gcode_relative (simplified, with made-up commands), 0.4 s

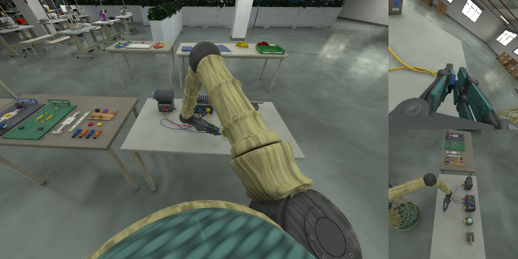R 620 -503 930, -67 -66 -34, -74 61 28, 13. Base. Head -30 45. Camera 120 -41 1612, 61 -35 -71, -50 -87 0

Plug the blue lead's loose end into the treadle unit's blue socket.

G91 G1 X-4.2 Y-51.1 Z13.0 A5.1 B8.3 C13.4 S0.1
